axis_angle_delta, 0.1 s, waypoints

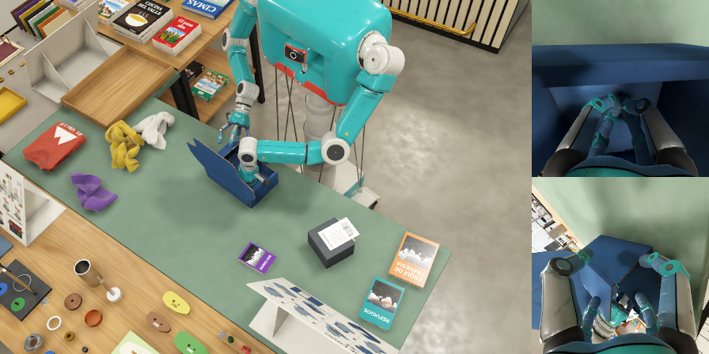R 381 -103 66, 76 35 -55, -50 85 -15, 83, tips 0 -55 123, 42 0 123, 0 42 123, -53 0 123. L 451 48 15, 10 -8 -99, 66 75 1, 0, tips 0 4 123, 6 0 123, 0 -5 123, -6 0 124. Base. Camera 995 894 1501, -34 -46 -82, -72 69 -8

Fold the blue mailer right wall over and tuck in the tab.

right position: 0.6 0.2 -0.1; rotation: 0.62 -0.67 -0.42 0.3; gripper: 7.7; thumb: 0.0 0.4 0.0; index: -0.5 0.0 0.0; middle: 0.0 -0.6 -0.1; ring: 0.4 0.0 0.0
left position: -0.1 0.0 -1.4; rotation: -0.08 0.89 0.46 1.0; thumb: 0.0 -2.5 -1.9; index: -3.3 0.0 -2.9; middle: 0.0 3.4 -3.0; ring: 3.4 0.0 -3.1
base: -0.1 0.0 0.0
